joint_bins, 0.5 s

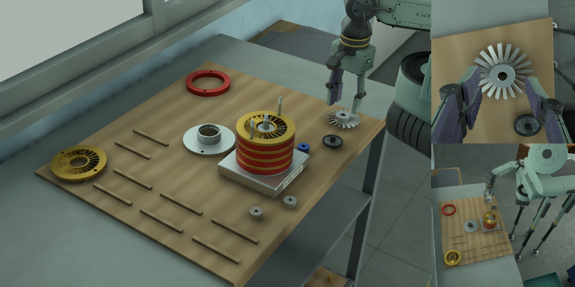R joints 110 97 -72 138 -72 96 -49, 462 -193 68, 0 0 -100, -98 17 0, 50. Torso joints 620. Base. Camera 23 911 780, 48 -65 -59, -81 -59 -1

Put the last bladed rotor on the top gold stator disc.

128 122 112 133 112 121 129 107 128 128 128 128
